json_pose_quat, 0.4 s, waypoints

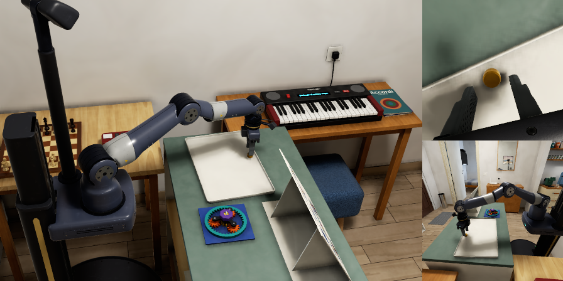R 689 235 45, -1 0 -100, -9 -100 0, 44. Base. Camera 140 -1382 1378, 18 77 -61, 98 -21 3
{"arm": {"position": [0.689, 0.235, 0.045], "rotation": [0.001, 0.999, -0.045, -0.003], "gripper": 0.044}, "base": [0.000, 0.000, 0.000]}

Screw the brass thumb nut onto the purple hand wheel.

{"arm": {"position": [0.690, 0.236, 0.046], "rotation": [-0.001, 0.999, -0.046, 0.000]}}
